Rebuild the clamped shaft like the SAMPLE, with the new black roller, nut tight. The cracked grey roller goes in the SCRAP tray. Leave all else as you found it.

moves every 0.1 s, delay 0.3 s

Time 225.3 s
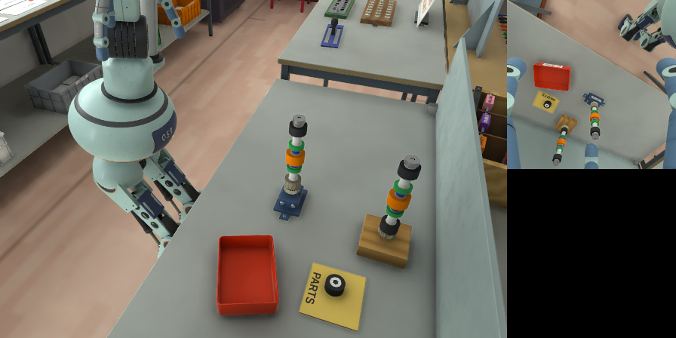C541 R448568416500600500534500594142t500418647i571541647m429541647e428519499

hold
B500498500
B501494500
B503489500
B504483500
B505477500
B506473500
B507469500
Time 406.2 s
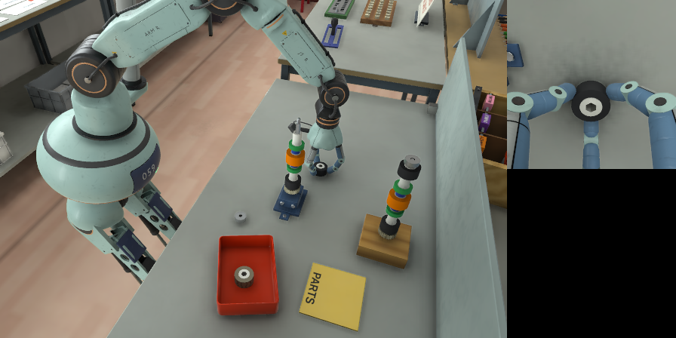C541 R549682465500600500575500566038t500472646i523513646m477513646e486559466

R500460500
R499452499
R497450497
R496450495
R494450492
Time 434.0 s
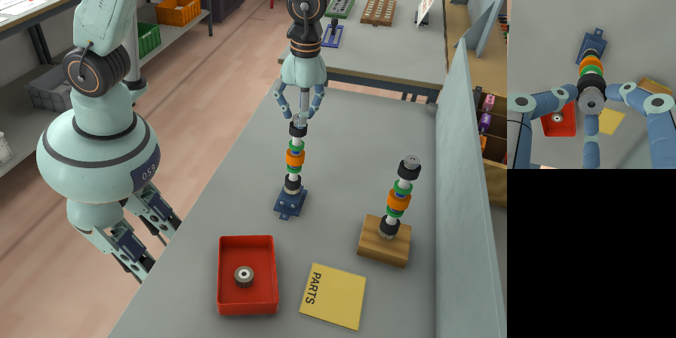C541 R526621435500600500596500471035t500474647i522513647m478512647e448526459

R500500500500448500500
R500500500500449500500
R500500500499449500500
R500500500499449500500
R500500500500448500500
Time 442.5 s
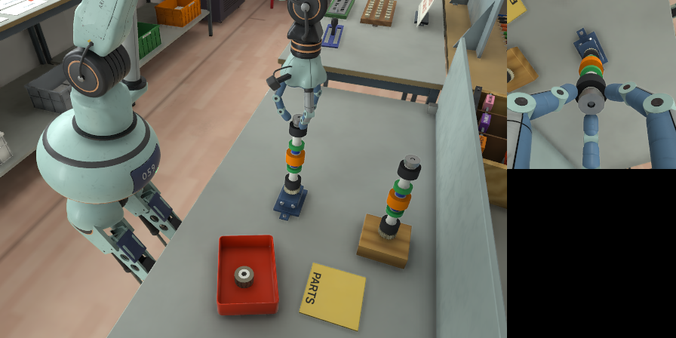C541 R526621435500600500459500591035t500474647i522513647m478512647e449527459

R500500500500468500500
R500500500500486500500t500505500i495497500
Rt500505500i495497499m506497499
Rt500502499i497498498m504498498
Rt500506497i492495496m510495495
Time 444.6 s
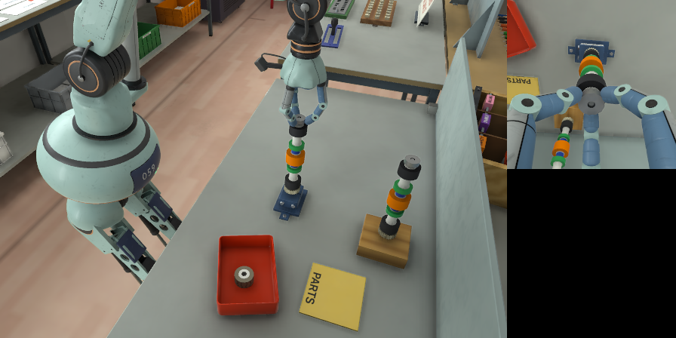C541 R526621435500600500584500555023t500480646i517510646m483509647e449527459

R500500500501552500500
R500500500500552500500
R500499500500552500500
R500500500500552500500
R500500500500552500500
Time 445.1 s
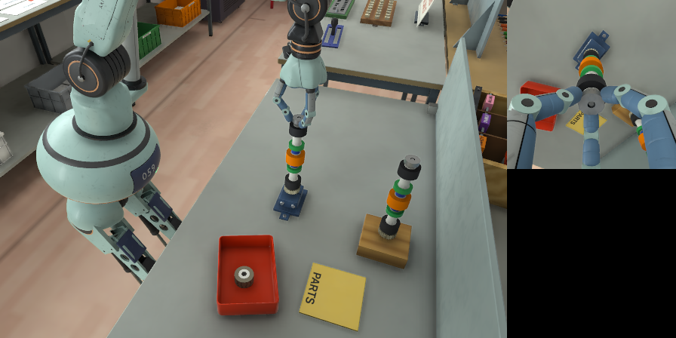C541 R526622435500600500587500452023t500480646i517510646m483509647e449527459

R500500500500552500500
R500500500500553499500
R500500500500551499500
R500500500501551500500
R500500500501552500500
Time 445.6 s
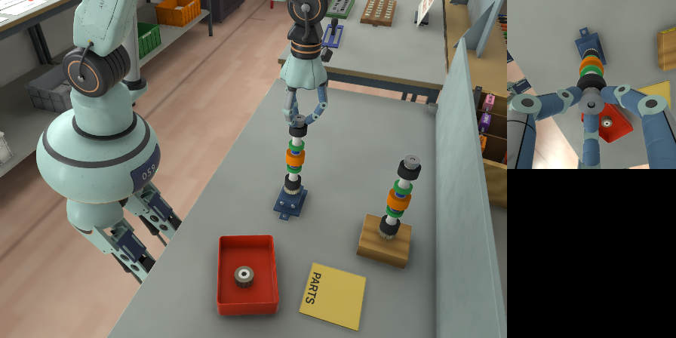C541 R526622435500600500517500401023t500480646i517510646m483509647e449527459

R500500500500552500500
R500500500500552500500
R500500500500551500500
R500500500500551500500
R500500500500553500500
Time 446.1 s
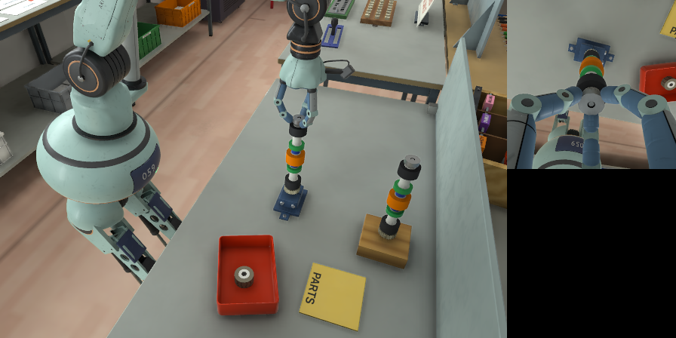C541 R526622435500600500427500432023t500480646i517510646m483509647e449527459

R500500500500549500500t500507497i489494495m511493495
R500500500500531500500t500503499i496498498m504498498
R500500500500514500500t500499500i501501500m499501500
R500500500500505500500t500497500i503502500m497502500
Rt500496500i503502500m496502500
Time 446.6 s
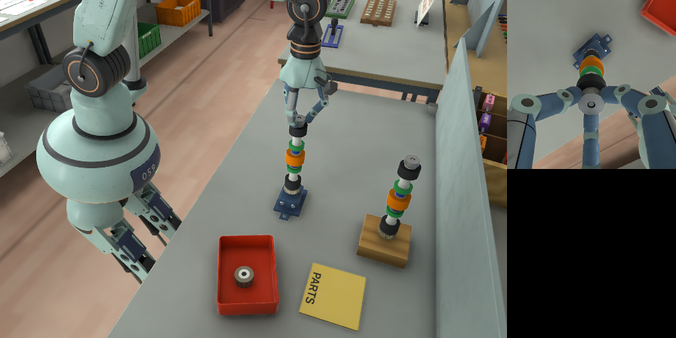C541 R526622435500600500400500510024t500480646i517510646m483509647e449527459

hold
Ri502502500m497502500
R500500500500496500500i502501500
R500500500500478500500t500499500
R500500500500458500500
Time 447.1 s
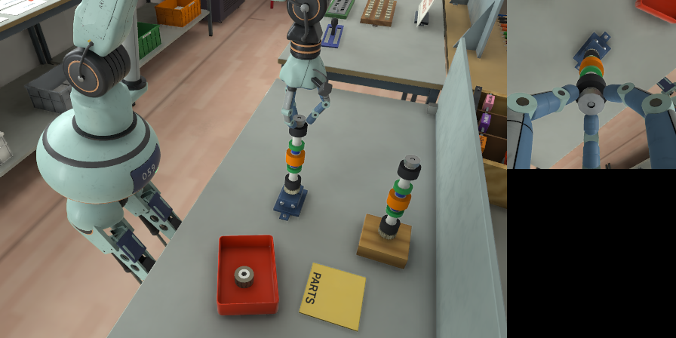C541 R526622435500600500401500514033t500475646i521512647m479512647e449527459

R500500500500449500500
R500500500500448500500
R500500500500448500500
R500500500500448500500
R500500500500449500500
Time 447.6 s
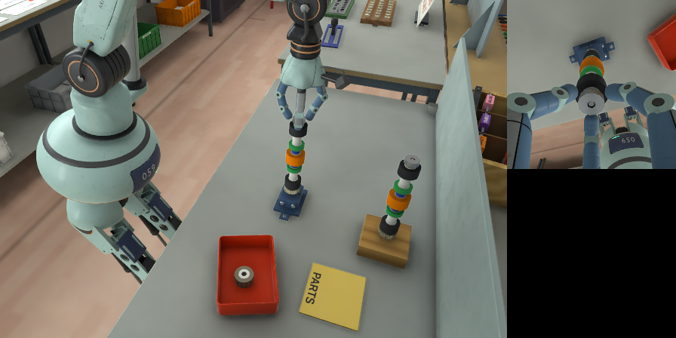C541 R526622435500600500416500446036t500474646i522513647m477513647e449527459

R500499500500449500500
R500499500500449500500
R500500500500447500500
R500500500500448500500
R500500500500448500500
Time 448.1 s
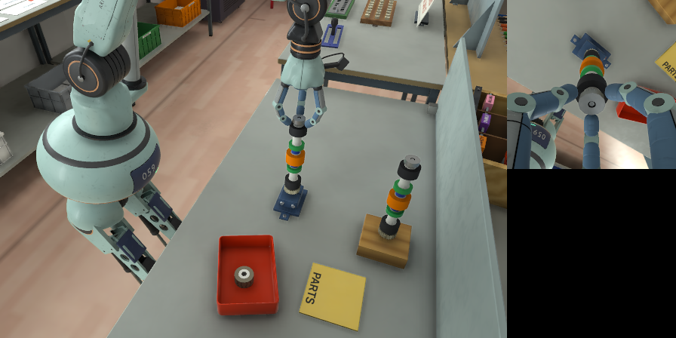C541 R526621435500600500500500400036t500474646i522513647m477513647e449527459

R500500500500448500500
R500500500499448500500
R500500500499447500500
R500500500500447500500
R500500499500448500500
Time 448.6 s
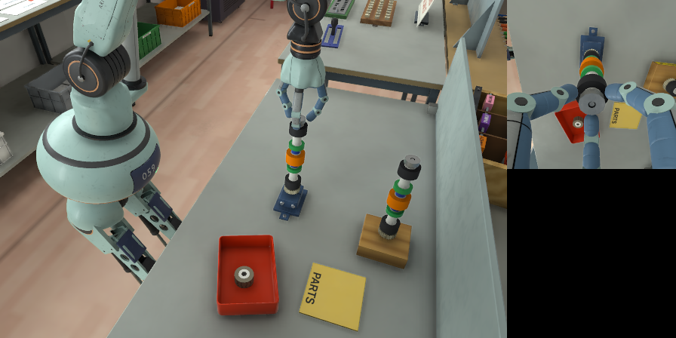C541 R526622435500600500583500444036t500474646i522513647m477513647e449527459

R500500499500448500500
R500500500500448500500
R500500501500448500500
R500500500499447500500
R500500500499448500500
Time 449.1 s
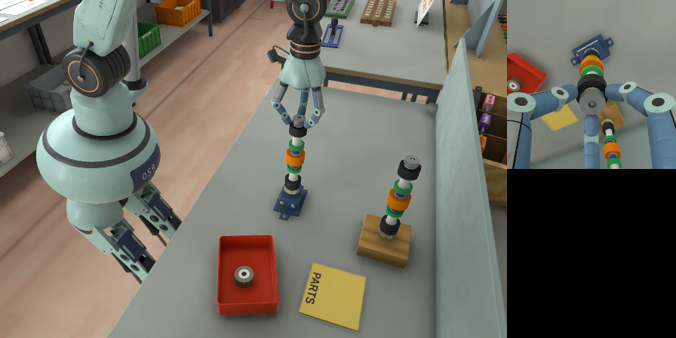C541 R526622435500600500592500539036t500474646i522513647m477513647e449527459

R500500500500449500500
R501500500500449500500
R500500500500447500500
R500500500499447500500
R500500500499448500500
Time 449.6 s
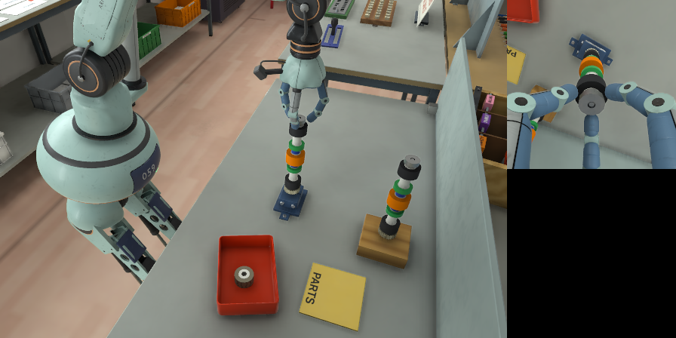C541 R526622435500600500518500598036t500474646i522513647m477513647e449527459

R500500500500448500500
R500500500500447500500
R500500500500451500500t500504500i496498500m505497500
R500500500500468500500
R500500500500487500500t500504500i496497500m505497500
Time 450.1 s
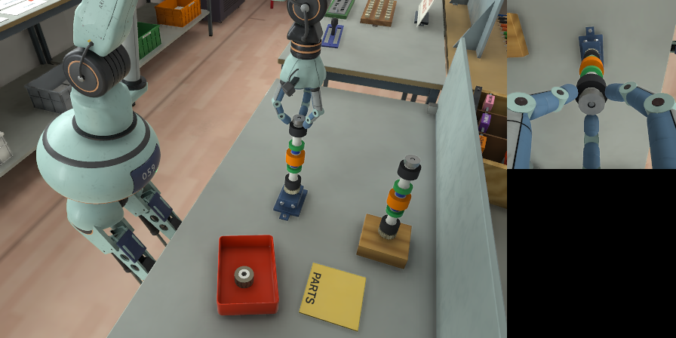C541 R526622435500600500427500569036t500474646i522513647m477513647e449527459

Rt500504500i495497500m505497500
Rt500504500i495497500m501500499
Rt500501500i498499499m502499499
Rt500507497i489494494m512493494
R500501500500504500500t500514493i482489489m521488489
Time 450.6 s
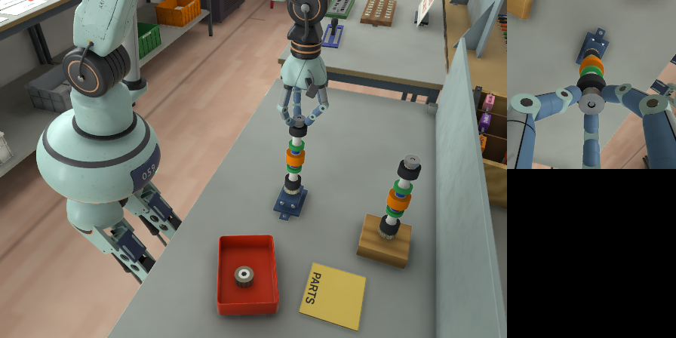C541 R526621435500600500410500543026t500479647i518510648m481511647e449527459

R500500500500523500500t500515493i481489489m521488488
R500500500500543500500t500514493
R500500500500551500500m518488489
R500500500500554500500i480493489
R499500499500555500500t500516492i476493487m518484488
R499500499500552500500t500518491i472493485m519481486
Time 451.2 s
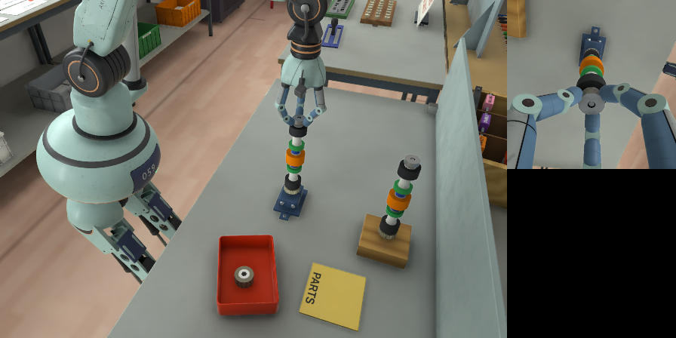C541 R526622436500600500437500578023t500480646i518507646m485511646e449527459

R500500500500488500500i471495485m518477485
Rt500518491i471500486m516473485
Rm517474484
Ri474497486
hold
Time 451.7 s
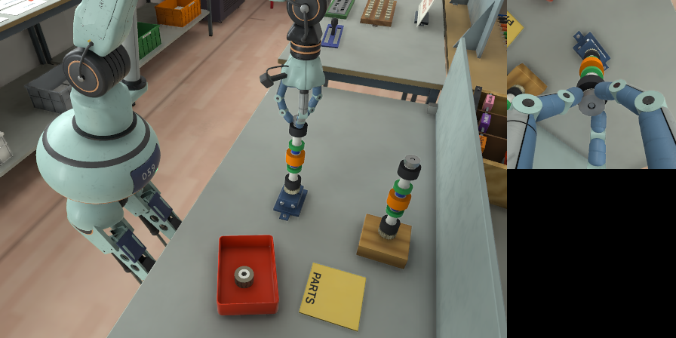C541 R526622435500600500475500597022t500481646i517505645m485514646e449527459

R503500501500501500500t500519490i473496486m522475482
R503500501500505500500
R503500501500508500500i473497486m521474482
R503500501500509500500
R503500501500510499500i472499486m520472482
R503500501500510499500
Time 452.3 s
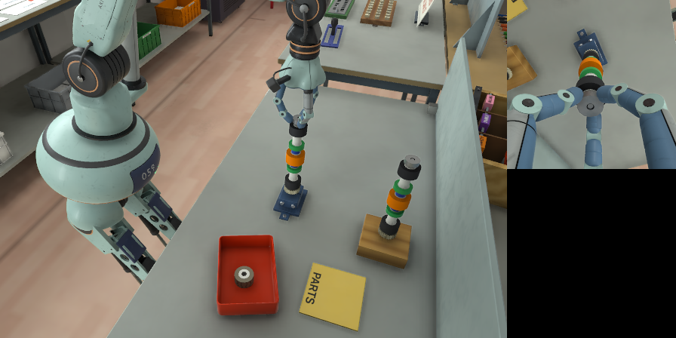C541 R526622435500600500478500597022t500481646i516506645m484513647e449527459

R503500500500509500500i471501486m519471482
R503500500500506500500i471502486m519470481
Ri471503486m518468481
hold
Rt501520489i470505486m517467481
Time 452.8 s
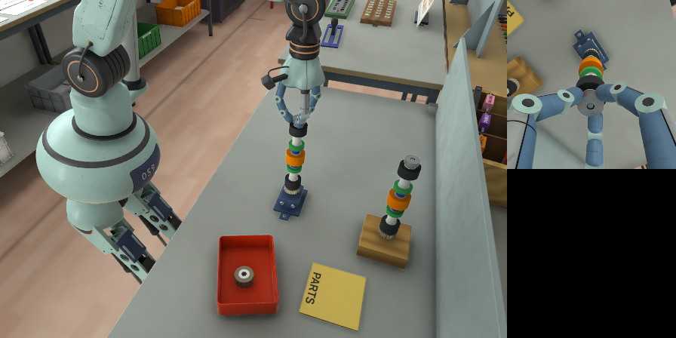C541 R526622435500600500493500600022t500481646i517504645m486514646e449527459

R503500501500499500500
R503500501500489500500
R503500500499482500500t501514493i478500490m516478486
R503500500499487500500t500504498i494500498m505493497
R503500501500494500500t500499500i502499500m501502500
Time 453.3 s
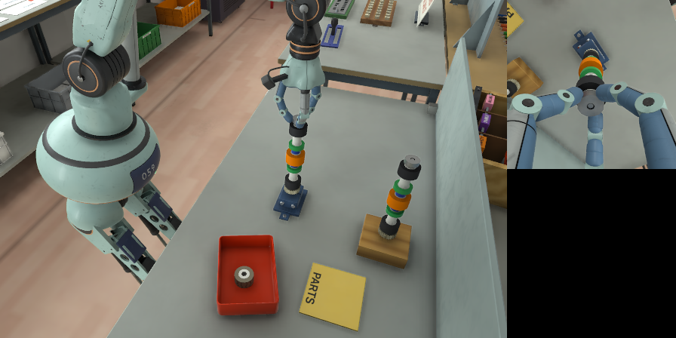C541 R526622435500600500484500599022t500481646i517505645m485513646e449527459

Rt500497500i504500500m499503500
Rt500495500i506502500m496504500
Rt500491500i507507500m491502500
R500500500i506508500m492500500
Rt500496501i503507501
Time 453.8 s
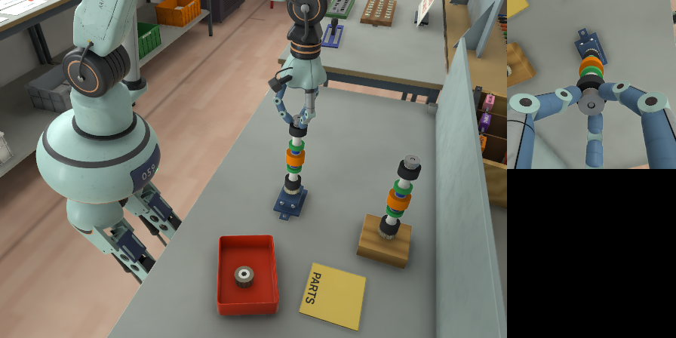C541 R527622435500600500472500596029t500477646i521506646m483516647e449527459

R500499500t500494501i506506501m493501500
R500495500t500492500i507506500m492503500
R500490500
R499482500i504503500m495502500
R496474501
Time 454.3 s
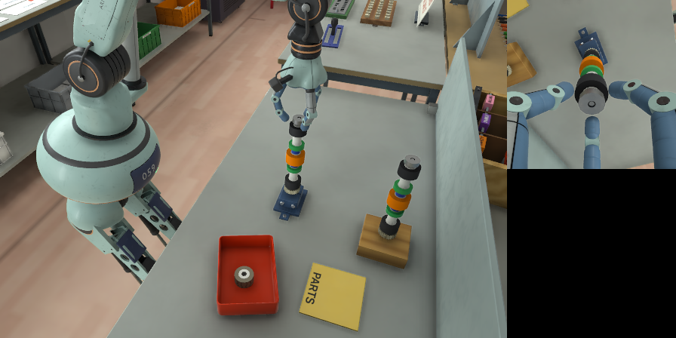C541 R527621436500600500472500596050t500467647i529516647m472517647e449527459

R488468504
R480465507
R472468510
R468473511
R472479509
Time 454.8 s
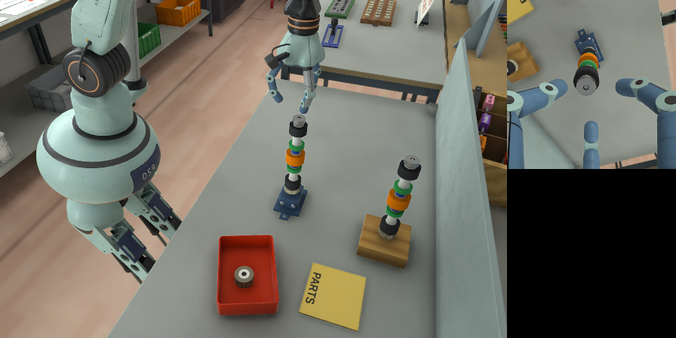C541 R522606437500600500472500596060t500462646i533519647m467519647e441523462

R478483508
R486488505
R492493503
hold
hold
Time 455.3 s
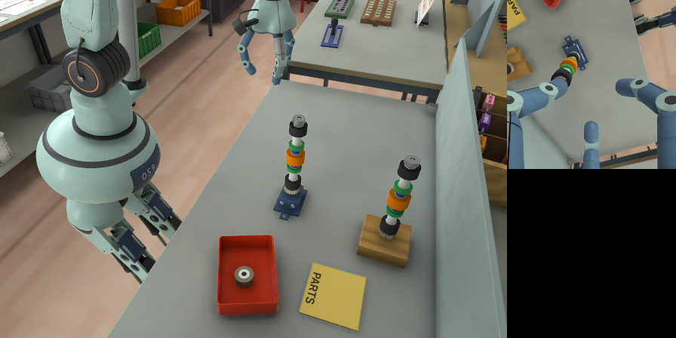C541 R508595442500600500472500596060t500462646i533519647m467519647e426518466

R500500500
hold
hold
hold
hold
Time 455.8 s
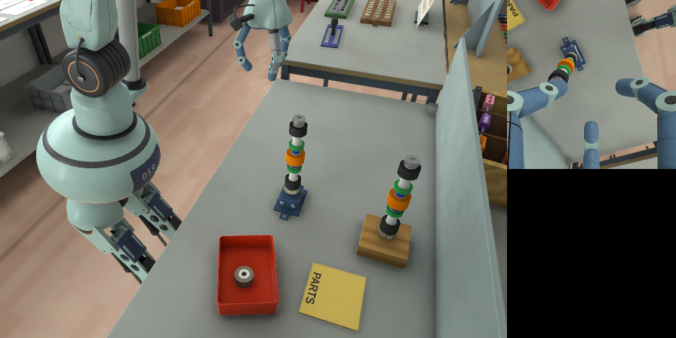C541 R507594442500600500472500596060t500462646i533519647m467519647e425517467

hold
hold
hold
hold
hold
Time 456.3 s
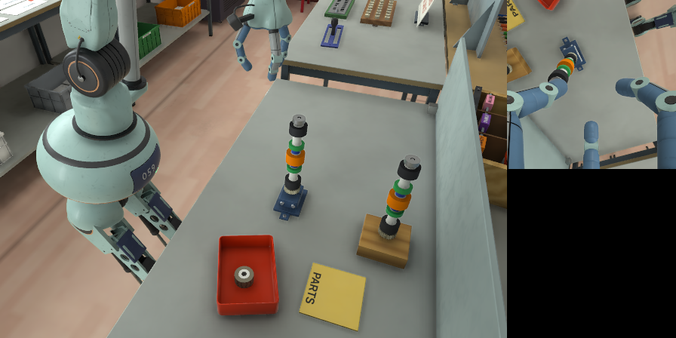C541 R507594442500600500472500596060t500462646i533519647m467519647e425517467

done
